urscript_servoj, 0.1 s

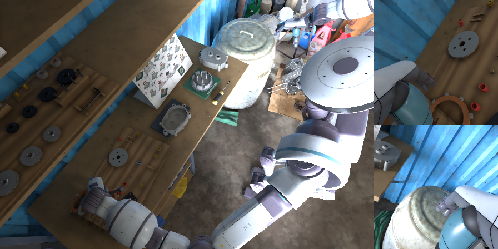R joints 62 140 -78 133 66 -11 48, 299 -654 151, 0 0 -100, 94 -35 0, 119, tips 21 -14 152, 30 130 154, 6 130 155. L joints 85 64 -52 72 77 -62 -28, 816 625 85, -2 24 -97, -89 44 12, 119, tips 22 14 152, 33 -130 153, 9 -130 155. Torso joints 448. Base. Camera 327 560 1185, 23 -37 -90, -89 -45 -5
servoj([1.0863, 2.4363, -1.3670, 2.3148, 1.1443, -0.1944, 0.8428]) # right
rq_move(0) # right
set_thumb([0.021, -0.014, 0.152]) # right
set_index([0.030, 0.130, 0.154]) # right
set_middle([0.006, 0.130, 0.155]) # right
servoj([1.4877, 1.1140, -0.9150, 1.2523, 1.3512, -1.0907, -0.4972]) # left
rq_move(0) # left
set_thumb([0.022, 0.014, 0.152]) # left
set_index([0.033, -0.130, 0.153]) # left
set_middle([0.009, -0.130, 0.155]) # left
set_torso([0.448])
set_base([0.000, 0.000, 0.0000])

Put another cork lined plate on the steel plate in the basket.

servoj([1.0872, 2.4357, -1.3666, 2.3152, 1.1437, -0.1960, 0.8434]) # right
servoj([1.4827, 1.1125, -0.9157, 1.2486, 1.3500, -1.0841, -0.5004]) # left
rq_move(1) # left
set_index([0.033, -0.130, 0.154]) # left
